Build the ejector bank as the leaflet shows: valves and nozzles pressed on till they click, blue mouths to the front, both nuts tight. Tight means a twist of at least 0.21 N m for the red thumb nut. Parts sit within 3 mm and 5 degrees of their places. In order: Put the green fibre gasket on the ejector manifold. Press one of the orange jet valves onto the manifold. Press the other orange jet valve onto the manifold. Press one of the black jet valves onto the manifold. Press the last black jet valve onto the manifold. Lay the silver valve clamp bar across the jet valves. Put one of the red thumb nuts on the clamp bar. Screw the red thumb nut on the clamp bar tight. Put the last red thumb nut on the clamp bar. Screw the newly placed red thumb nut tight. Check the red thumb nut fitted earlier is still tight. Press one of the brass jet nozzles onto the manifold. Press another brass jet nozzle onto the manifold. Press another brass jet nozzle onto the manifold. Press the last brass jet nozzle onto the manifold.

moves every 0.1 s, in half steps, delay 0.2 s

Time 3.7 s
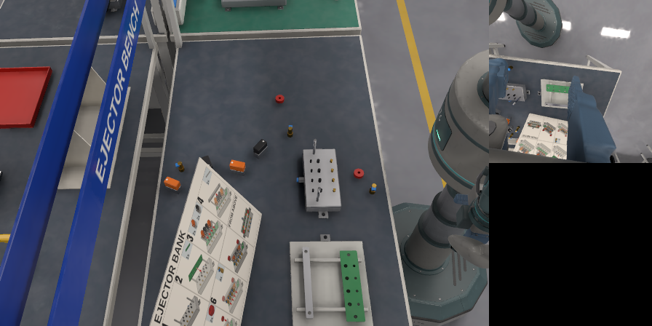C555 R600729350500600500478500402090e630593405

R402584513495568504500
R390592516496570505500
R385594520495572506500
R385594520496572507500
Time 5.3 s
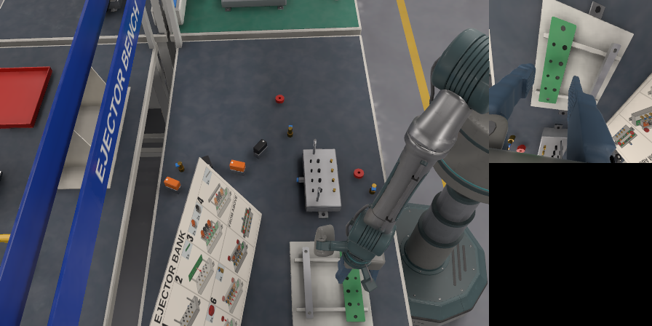C555 R548786358488599500401488502058e588637388

hold
hold
R504494501
R504494503
hold
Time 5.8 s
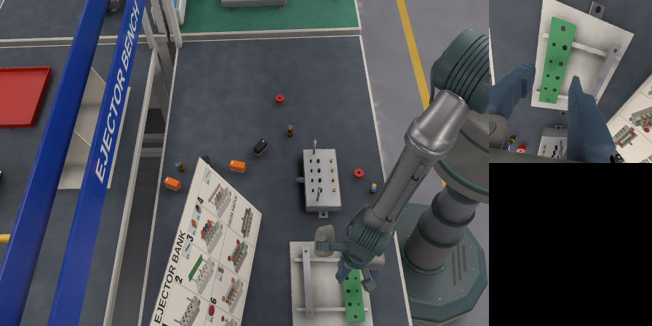C555 R548786358488599500401488502058e589637388

hold
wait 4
R504498501
R506502499500498500500
R508512499
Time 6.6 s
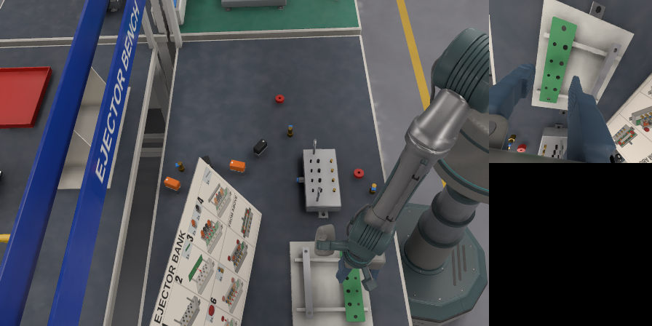C555 R548786358488599500401488502058e589637388

R508520501
R504530502
R502538502
R502538502
